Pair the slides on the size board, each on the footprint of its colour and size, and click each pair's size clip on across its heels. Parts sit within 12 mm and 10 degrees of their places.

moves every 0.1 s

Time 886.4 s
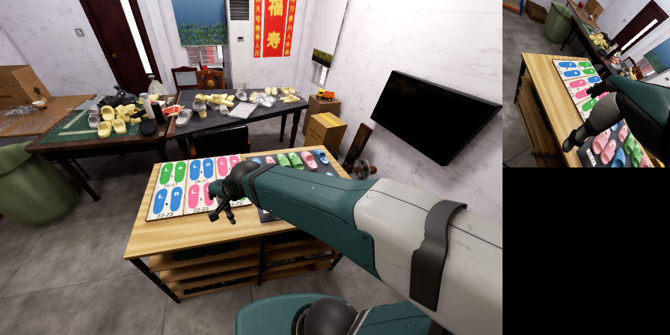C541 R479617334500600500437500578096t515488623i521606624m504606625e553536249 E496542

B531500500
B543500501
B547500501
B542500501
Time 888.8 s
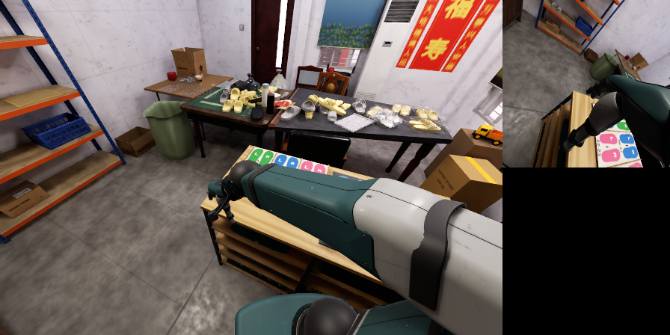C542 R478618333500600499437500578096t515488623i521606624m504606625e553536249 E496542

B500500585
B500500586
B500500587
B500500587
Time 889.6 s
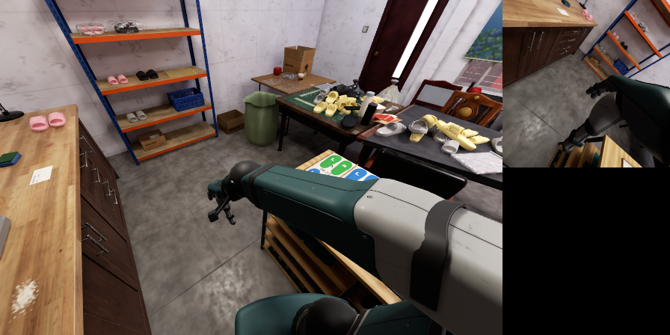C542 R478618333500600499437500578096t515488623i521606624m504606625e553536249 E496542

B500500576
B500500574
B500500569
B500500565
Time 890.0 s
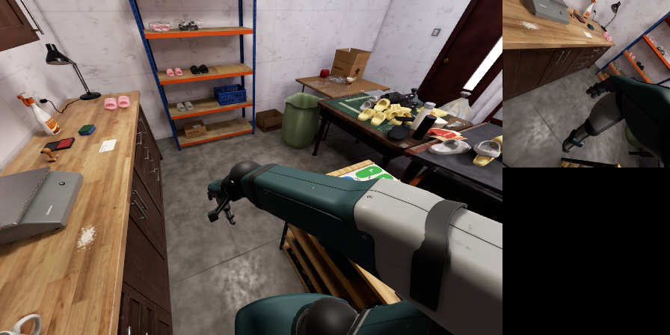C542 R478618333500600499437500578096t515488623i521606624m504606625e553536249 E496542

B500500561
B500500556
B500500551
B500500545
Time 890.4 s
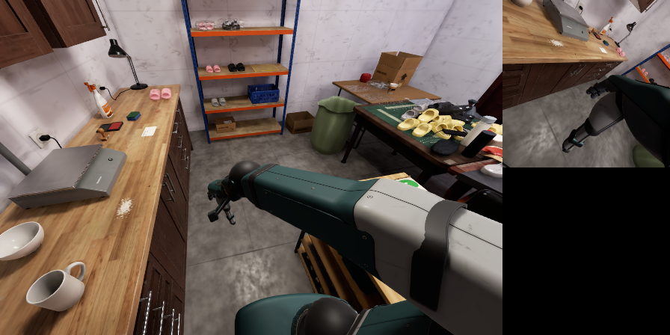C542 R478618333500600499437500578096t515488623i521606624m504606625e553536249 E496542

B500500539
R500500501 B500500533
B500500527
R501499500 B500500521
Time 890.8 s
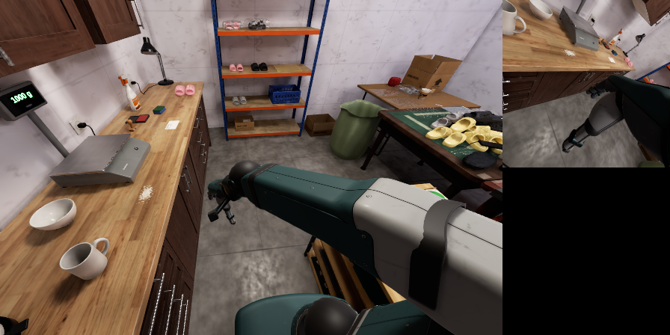C542 R478618333500600499437500578096t515488623i521606624m504606625e553536249 E496542

B500500514
R501500500 B500500507
B497500502
B489500500
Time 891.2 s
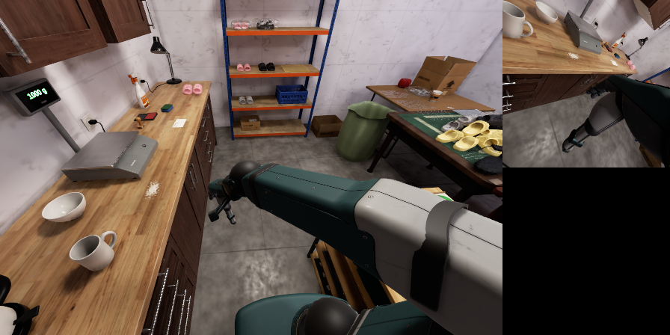C542 R479618333500600499437500578096t515488623i521606624m504606625e553536248 E496542

B476500499
B463500499
B453500499
B445500500
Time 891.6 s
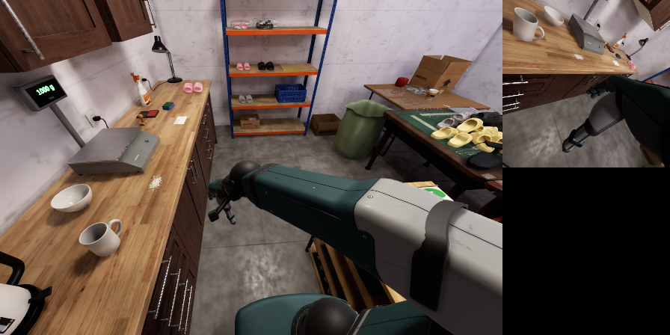C542 R479618333500600499437500578096t515488623i521606624m504606625e553536249 E496542

B439500500
B436500500
B435500500
B438500500
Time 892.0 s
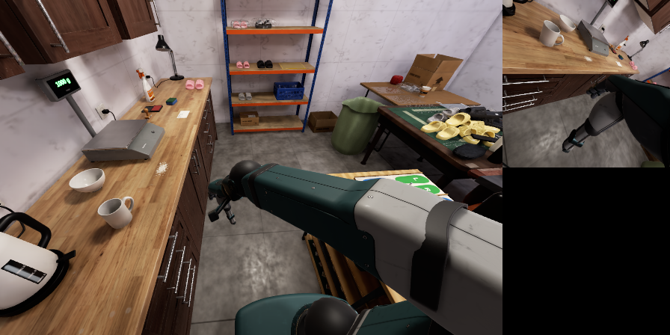C542 R479617333500600500437500578096t515488623i521606624m504606625e553536249 E496542

B443500500
B451500500
B460500500
B471500500
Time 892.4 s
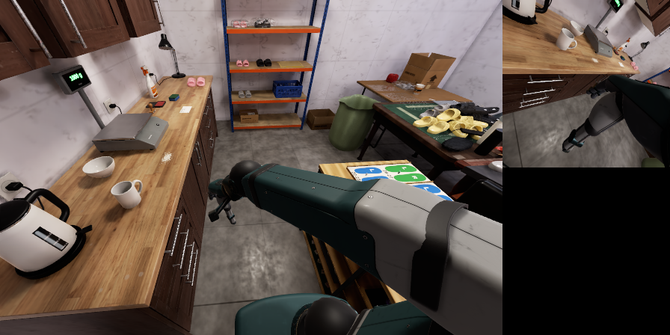C542 R479617334500600500437500578096t515488623i521606624m504606625e553536249 E496542

B484500500
hold
hold
hold
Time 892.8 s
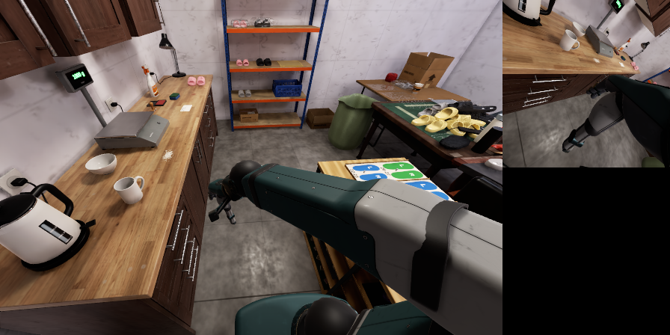C542 R479618333500600500437500578096t515488623i521606624m504606625e553536248 E496542

hold
hold
hold
E499500
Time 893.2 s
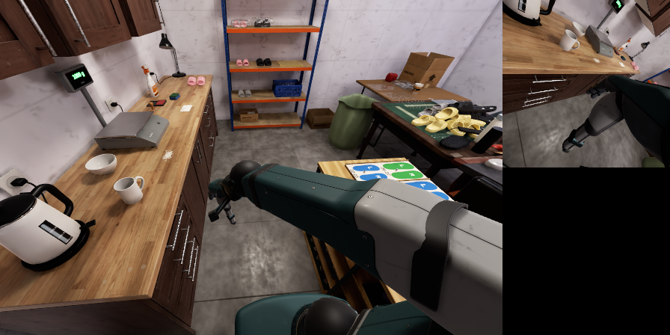C542 R479617333500600500437500578096t515488623i521606624m504606625e553536249 E496542

E488501
E465503
E434506
E403510
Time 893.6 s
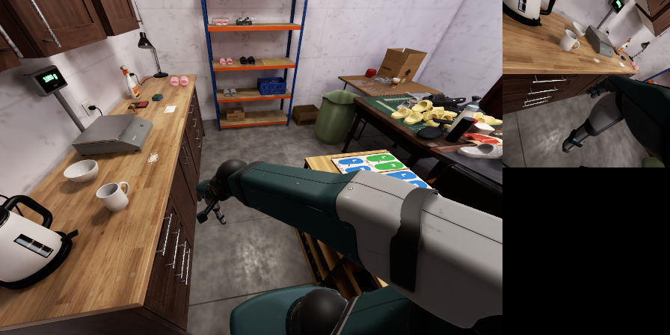C542 R466617330500600500428500570096t515488623i521606624m504606625e550536255 E489542

E376512
E355514
E343515
E339516
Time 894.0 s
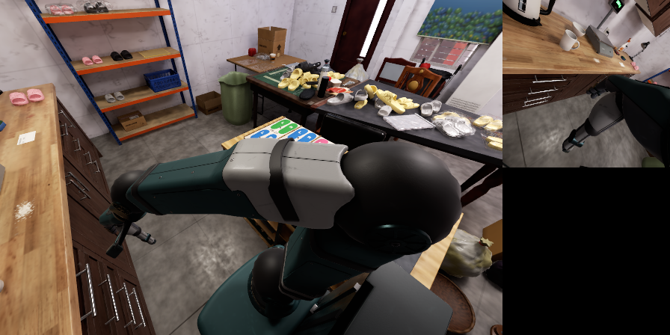C545 R417616295500600499402500520096t515488623i521606624m504606625e528535277 E456545

E346515
E360514
E384512
E414509
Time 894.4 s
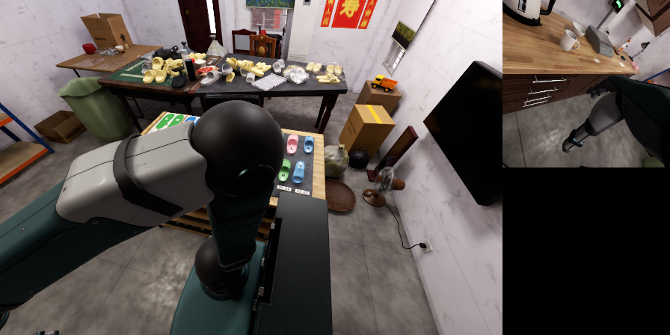C549 R394615234500600500409500459096t515488623i521606624m504606625e495534284 E420549

E448505
hold
hold
hold
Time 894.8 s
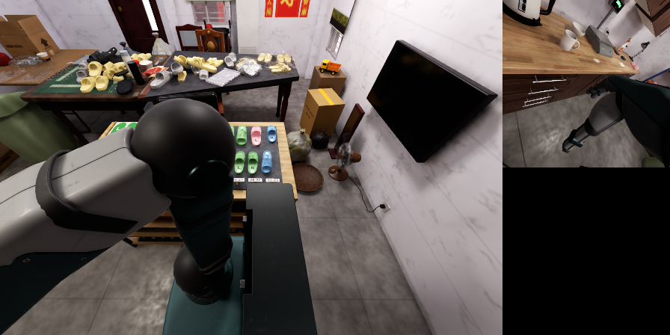C550 R395614215500600500418500443096t515488623i521606624m504606625e485533283 E410550

hold
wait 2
R499500500t500504501i500496501m500495500
R497501501500501500500t500512501i500488501m500488500
R495502503500502500500t500511501i500486501m500488500
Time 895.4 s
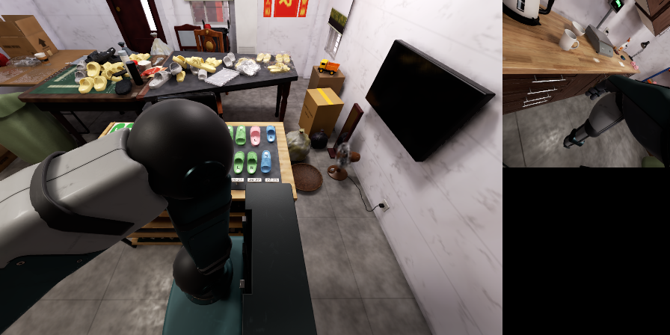C550 R394615215500600500417500444087t515496624i521597626m504598625e485533282 E410550

R492502505500503500500t500513500i500488500m500488500
R488502507500504500500t500505500i500499500m500498500
R485503508500504500500t501521500i500488500m500493500
R482505511500505500500t500508500i500496500m500497500
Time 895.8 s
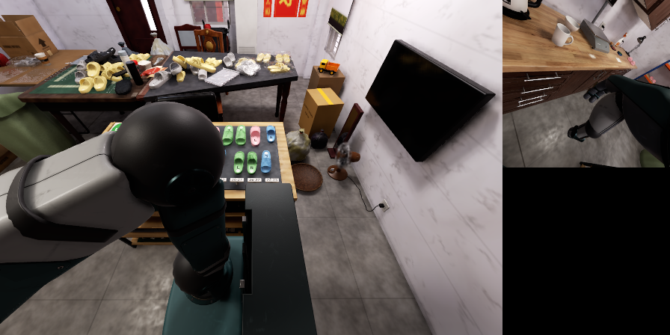C550 R389616218501600499414500448062t516511625i521586626m504590625e483533280 E410550

R480506514500506500500t501522498i500485499m500491499
R477506518500508500500t499492500i500504500m500499500
R474507521500509500500i500505500
R471507524500509500500
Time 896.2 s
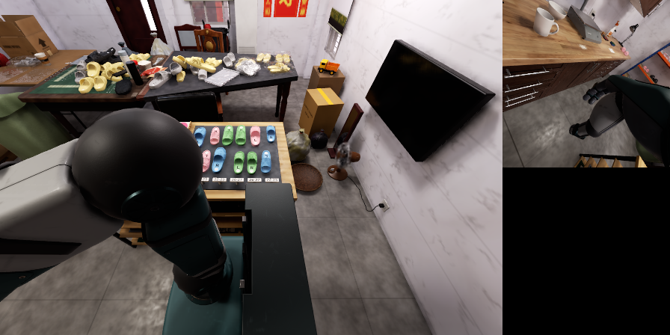C550 R379619225501600499409501459063t515509625i521586626m504587625e478532276 E410550

R469508528500510500500
R467509533500511500500
R465510538500512500500
R464511544500513500500
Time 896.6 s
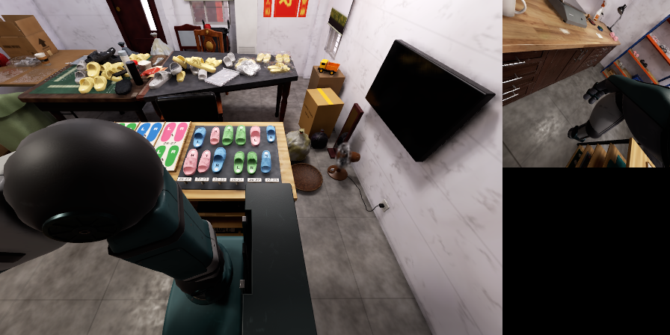C550 R365623238502600498403501475067t515506625i521587626m504588625e469532272 E410550

R464512549500514500500
R465512555500515500500
R466512560500515500500
R469512564500515500500
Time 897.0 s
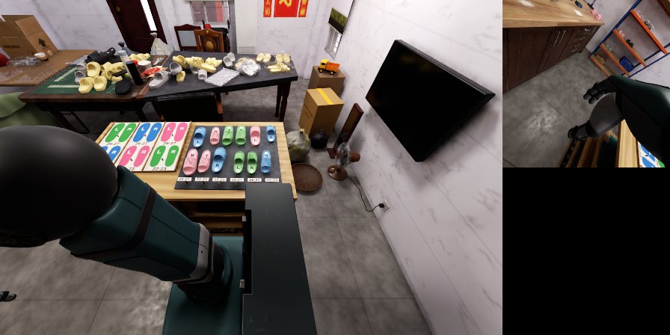C550 R350628261502600497400502497067t515506625i521587626m504588625e457533272 E410550

R472513568500515500500
R477513571500515500500
R481512573500515500500
R485512575500515501500
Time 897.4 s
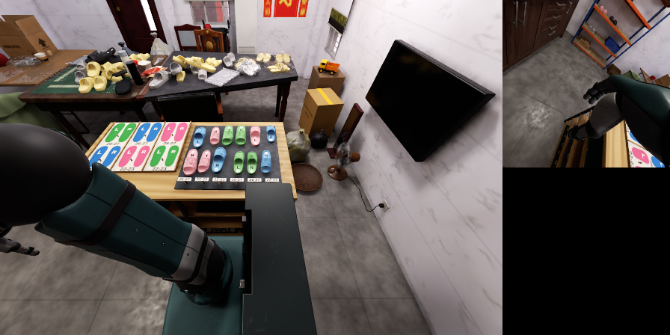C550 R341633289502600496402503519067t515506625i521587626m504588625e445536276 E410550

R488512578500515501500
R493512579500515500500
R498513581500515500500
R504513582500516500500
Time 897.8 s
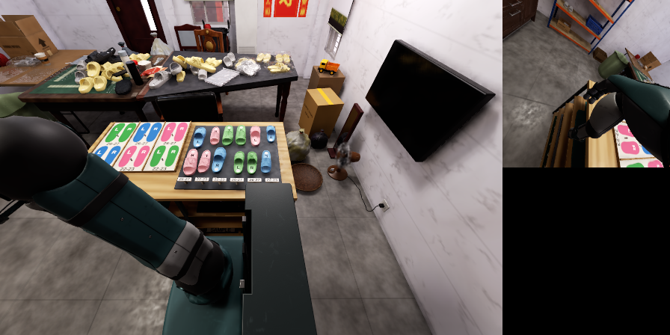C550 R338639321502600495409504541067t515506625i521587626m504588625e436540286 E410550

R509512583500516500500
R514512583500515500500
R518512583501515500500
R524513583501515501500
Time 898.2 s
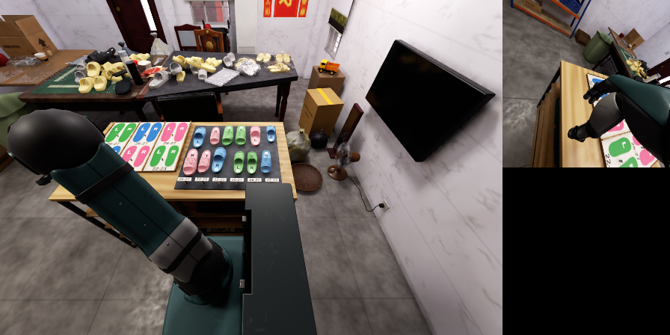C550 R343644355501600494421504561067t515506625i521587626m504588625e432546299 E410550

R529513583500515500500
R535512582500516500500
R540512581500516500500
R546512580501515500500
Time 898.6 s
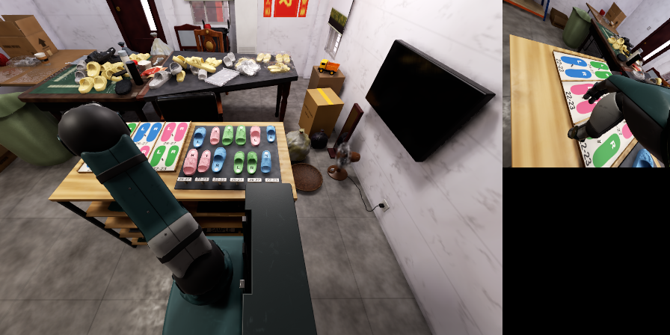C550 R357650389500600493437505577067t515506625i521587626m504588625e432554314 E410550

R551512578501515500500
R556512575500515500500
R560512572500515500500
R563512568500515500500
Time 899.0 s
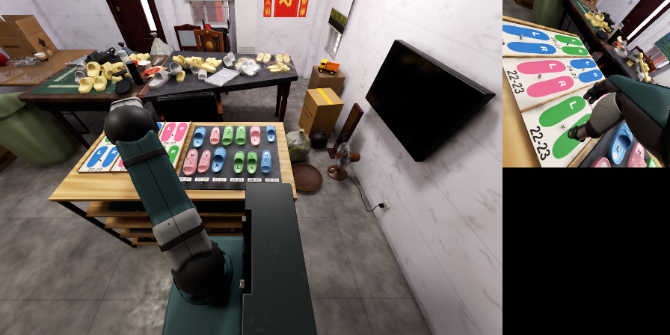C550 R380655420498600493455506589067t515506625i521587626m504588625e437562329 E410550

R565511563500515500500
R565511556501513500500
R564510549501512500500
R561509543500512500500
